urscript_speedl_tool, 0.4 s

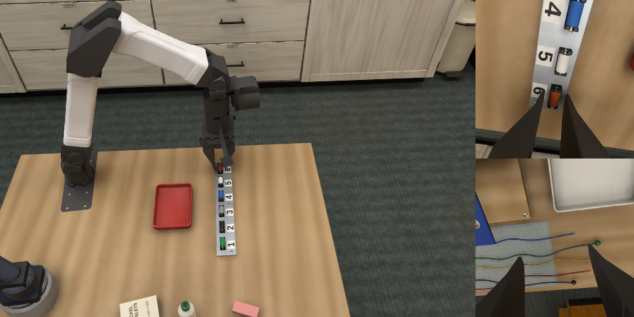R 22 695 119, 3 100 -1, -13 2 99, 75. L -48 800 686, 1 100 1, -100 1 -5, 24. Camera 822, 0 75 66, 100 1 0

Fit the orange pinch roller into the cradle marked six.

speedl(in_tool([0.000, 0.000, 0.000, 0.00, 0.00, 0.00]), a=5) # right
rq_move(0) # right
speedl(in_tool([0.001, 0.009, -0.051, 0.00, 0.00, 0.00]), a=5) # left
rq_move(120) # left
